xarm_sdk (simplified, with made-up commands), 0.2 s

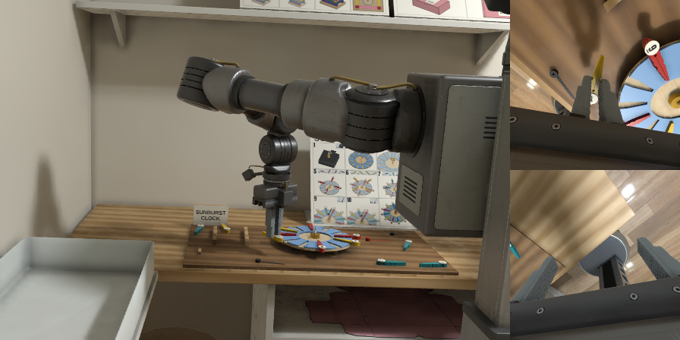R 403 -284 258, 0 0 -100, -50 -87 0, 110. L 430 380 68, 0 0 -100, 63 -78 0, 12. Camera -963 526 488, 98 -6 -19, -6 -100 5
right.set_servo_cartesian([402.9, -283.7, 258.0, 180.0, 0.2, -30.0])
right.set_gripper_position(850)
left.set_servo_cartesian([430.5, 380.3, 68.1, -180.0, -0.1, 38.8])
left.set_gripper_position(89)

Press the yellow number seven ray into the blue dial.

right.set_servo_cartesian([402.8, -283.6, 257.9, 180.0, 0.2, -29.9])
left.set_servo_cartesian([433.2, 348.5, 68.0, -180.0, -0.1, 9.8])
left.set_gripper_position(58)
